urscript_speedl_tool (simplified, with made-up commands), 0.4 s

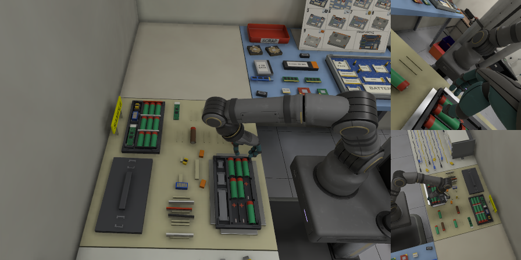R 179 701 502, 0 100 0, 100 0 -5, 27, tips 12 18 105, 21 59 106, 6 57 105. Base. Camera 1558, 3 76 64, 100 -4 0

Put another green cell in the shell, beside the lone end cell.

speedl(in_tool([0.187, -0.059, 0.023, 0.00, -0.01, -0.10]), a=5)
rq_move(179)
set_thumb([-0.003, 0.003, 0.000])
set_index([-0.003, -0.005, 0.000])
set_middle([0.000, 0.000, 0.000])
set_base([0.000, 0.000, 0.000])
